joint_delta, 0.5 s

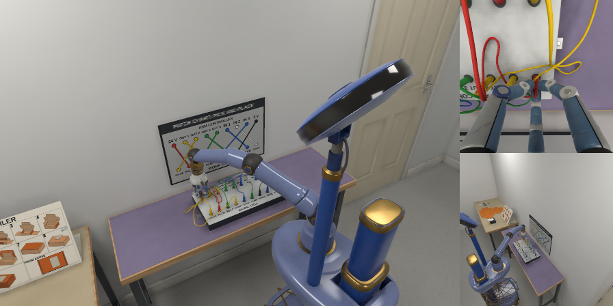R joints -24 59 -2 49 1 72 -28, 638 245 85, 1 -1 -100, 64 77 0, 4, tips 0 -12 147, 9 5 147, -7 3 147. Torso joints 514. Base. Camera -456 742 1157, 69 -44 -57, -57 -82 -6

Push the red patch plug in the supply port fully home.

R499494501500500507501526t500489499i510505500m487508499 B500500500
